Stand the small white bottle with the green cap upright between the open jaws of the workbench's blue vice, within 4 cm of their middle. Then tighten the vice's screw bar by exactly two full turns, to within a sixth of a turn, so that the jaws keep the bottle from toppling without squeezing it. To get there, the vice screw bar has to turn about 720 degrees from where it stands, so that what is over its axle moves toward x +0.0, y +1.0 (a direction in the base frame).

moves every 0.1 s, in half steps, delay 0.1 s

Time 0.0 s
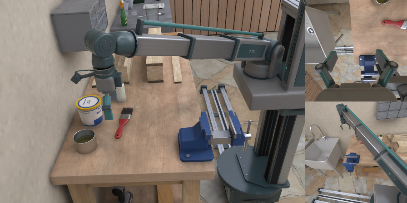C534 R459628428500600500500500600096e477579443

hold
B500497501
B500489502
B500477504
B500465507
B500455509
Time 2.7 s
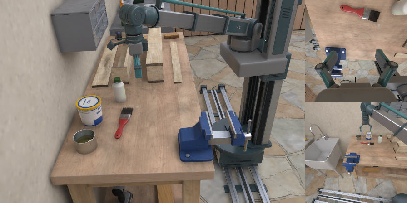C534 R477628492500600500488500599096e493579510

R471510543499502507500
R452520575500504512500
R437526597499506514500
R428532613500506516500
R425536617499506519500
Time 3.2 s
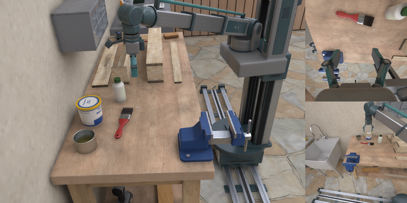C534 R470631504494600500490500600072e490582522

R424542620499506519500
R425546617499508519500
R426552614499508519500
R427558611500508521500
R428568606500506521500
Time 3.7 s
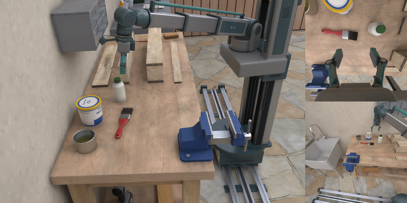C534 R455639527482598499495500600072e484592544

R432578597500506521500
R442580578500506516500
R456576556499506514500
R472554532
hold
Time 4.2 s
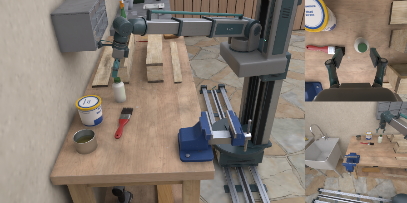C534 R443654543471596500499500600072e480606557

hold
hold
hold
R510506510
R520514519500500500490
R521526521
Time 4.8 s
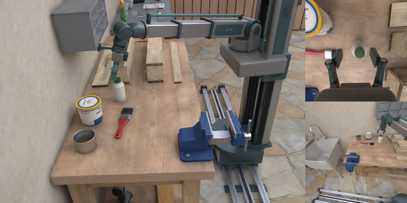C534 R443657545469595500500500600072e481608558

R514534513500500500482
R505538504
R500534500
R500524500
hold
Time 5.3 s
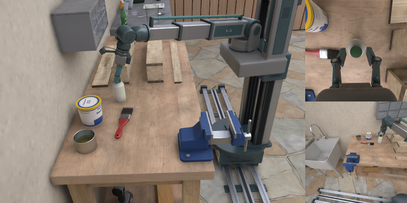C534 R445663547469595500500500600054e483614560

hold
R500500500500500500470
hold
hold
hold
